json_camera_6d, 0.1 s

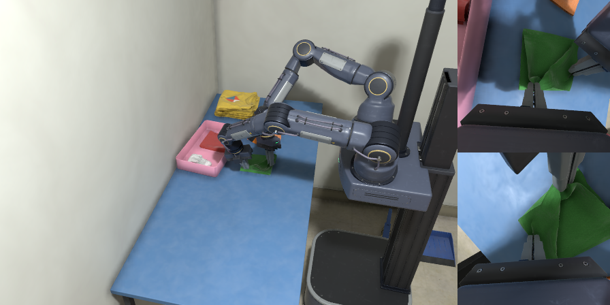R 188 45 1809, 15 93 35, -59 -20 79, 2. L 76 59 1793, 35 60 72, 92 -10 -37, 2. Base. Camera 1159, -3 -80 -60
{"right": {"position": [0.188, 0.045, 1.809], "rotation": [-0.797, 0.319, -0.513, -0.586, -0.199, 0.786], "gripper": 0.002}, "left": {"position": [0.076, 0.059, 1.793], "rotation": [0.146, -0.796, 0.588, 0.923, -0.103, -0.370], "gripper": 0.002}, "base": [0.000, 0.000, 0.000]}

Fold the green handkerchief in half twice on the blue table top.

{"right": {"position": [0.187, 0.042, 1.808], "rotation": [-0.797, 0.319, -0.513, -0.586, -0.199, 0.786], "gripper": 0.000}, "left": {"position": [0.076, 0.059, 1.793], "rotation": [0.146, -0.796, 0.588, 0.923, -0.104, -0.370], "gripper": 0.000}, "base": [0.000, 0.000, 0.000]}
